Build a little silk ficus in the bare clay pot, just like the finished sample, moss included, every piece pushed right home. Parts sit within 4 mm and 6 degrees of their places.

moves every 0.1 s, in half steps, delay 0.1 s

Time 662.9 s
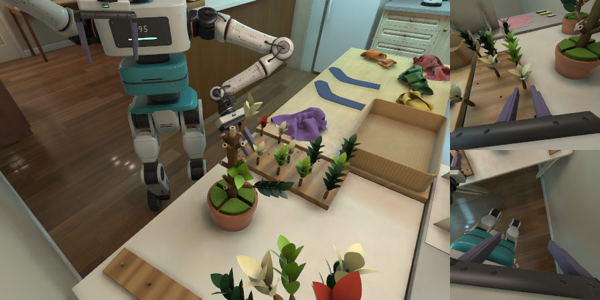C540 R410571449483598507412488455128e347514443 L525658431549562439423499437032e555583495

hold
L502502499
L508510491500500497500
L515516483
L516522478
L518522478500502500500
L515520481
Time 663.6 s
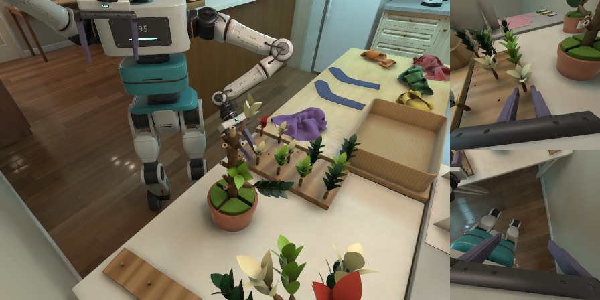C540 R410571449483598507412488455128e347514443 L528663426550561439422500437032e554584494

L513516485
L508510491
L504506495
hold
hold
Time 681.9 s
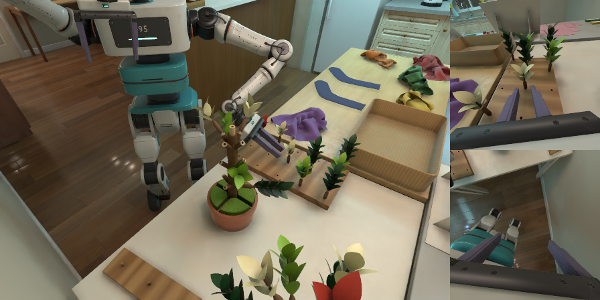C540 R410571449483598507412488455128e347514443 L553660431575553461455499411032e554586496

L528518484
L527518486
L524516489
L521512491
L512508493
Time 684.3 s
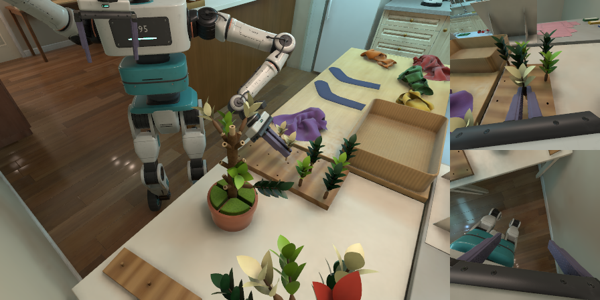C540 R410571449483598507412488455128e347514443 L555649419568561460451498413011e556577496

L454448402508516537500
L466458392510520543500
L490468389511522547500e492474463
L512470389510520548500
L521450400506518541500
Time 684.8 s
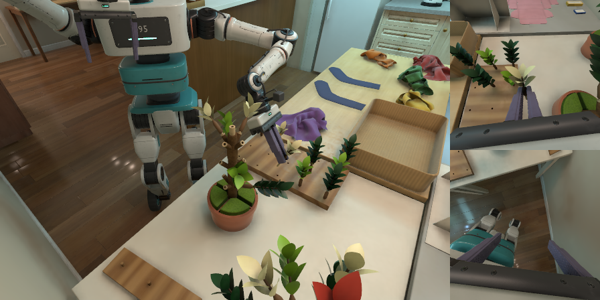C540 R410571449483598507412488455128e347514443 L547637391533585460440486421011e554572486

L516430416506516531500
L492412435508516519500
L464402450507516509500
L442402461507514502500
L430406468507512499500
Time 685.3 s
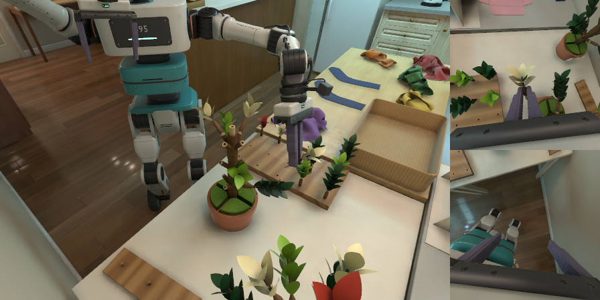C540 R410571449483598507412488455128e347514443 L544615372507593463432477430011e545565469

L419414471506512498500e453454443
L415422472505512496500e451454450
L419434474503510498500e451462457
L430450478503506498500e453470463
L451466485500504497500
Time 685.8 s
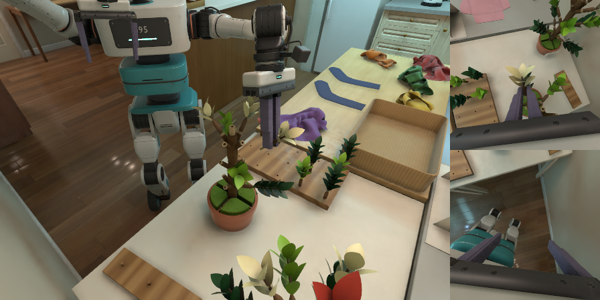C540 R410571449483598507412488455128e347514443 L522593364505594467425482436011e532554455

L468480492
L482488496500502500500
L490494497
L494498499
hold
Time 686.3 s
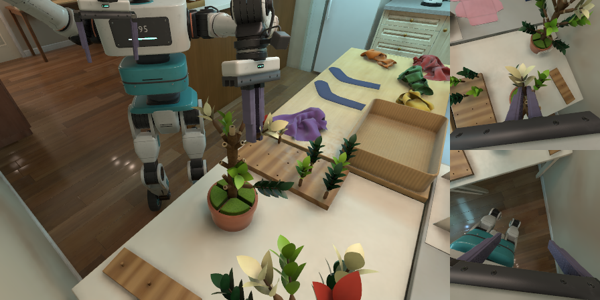C540 R410571449483598507412488455128e347514443 L516589363506594467424483438011e528552453

hold
hold
hold
L501500504499500498500
L501498507495498496500
L499498508493496498500
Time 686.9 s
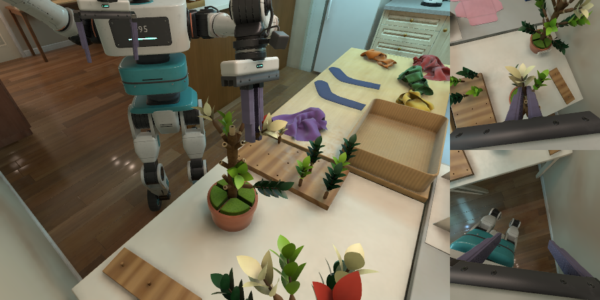C540 R410571449483598507412488455128e347514443 L516589363507594466424483438011e530552455

L499500508494498499500
hold
hold
L498504501
L495506504
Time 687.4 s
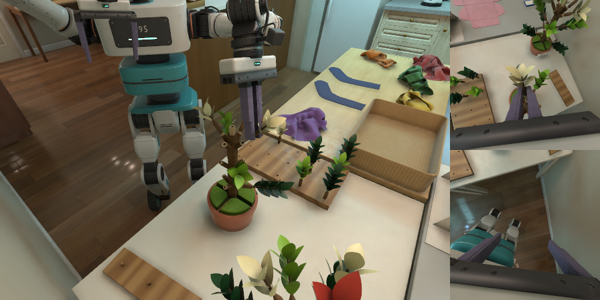C540 R410571449483598507412488455128e347514443 L516589364508593463424481437011e532553456

L494508505
L494510505
L494510505
L495508504
L494508505
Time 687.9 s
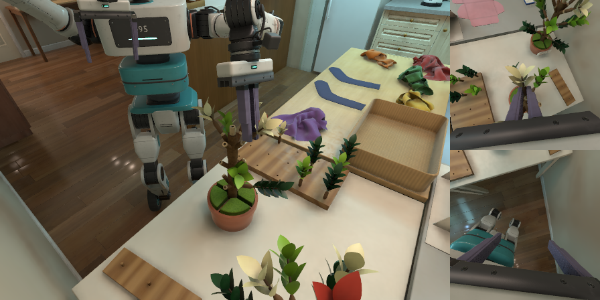C540 R410571449483598507412488455128e347514443 L514591366508593463424481437011e533555457

L494508505
L495508504
L495510504
L494510505
L495506504
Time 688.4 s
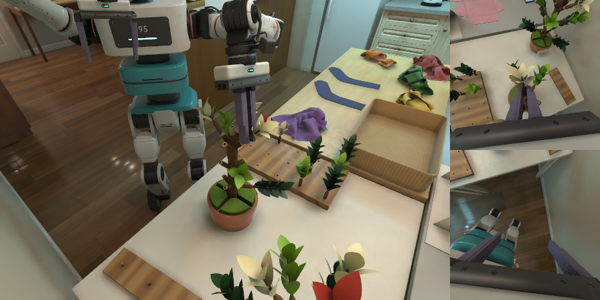C540 R410571449483598507412488455128e347514443 L512594367508593463424481437011e534556458

L497504502
hold
hold
L500504500502498499514
hold
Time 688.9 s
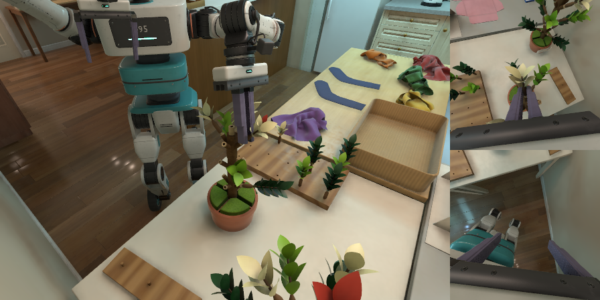C540 R410571449483598507412488455128e347514443 L512594367508592463424481437011e534556458

L500504500500500500500
hold
hold
hold
hold
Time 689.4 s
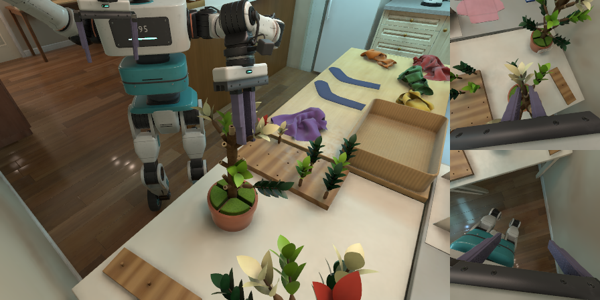C540 R410571449483598507412488455128e347514443 L512595367508593463425481437025e535557458

hold
hold
hold
L499498498
hold
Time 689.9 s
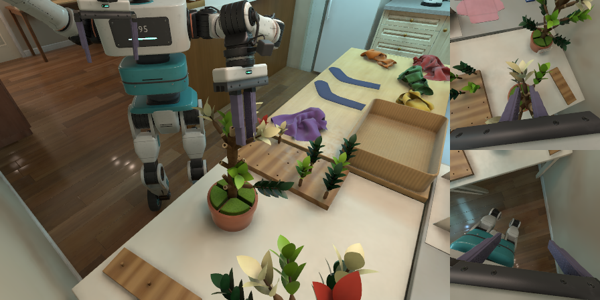C540 R410571449483598507412488455128e347514443 L512594367508593463425481437025e534556458

hold
hold
L499480508
L499456516499500498500
L506424518495502496500e508466514
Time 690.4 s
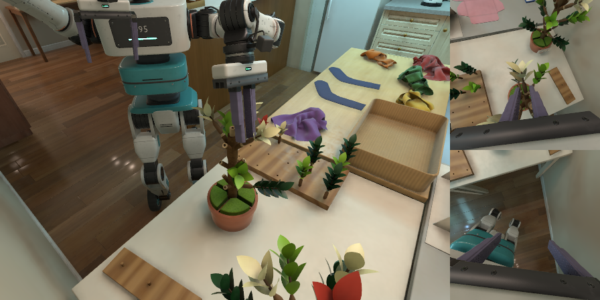C540 R410571449483598507412488455128e347514443 L512590369508592462425481437025e535555458

L520410520489502496500e514460517
L558434529489496493500e535480541
L595476538489490489507
L607520546492488486500
L601548551496486488500
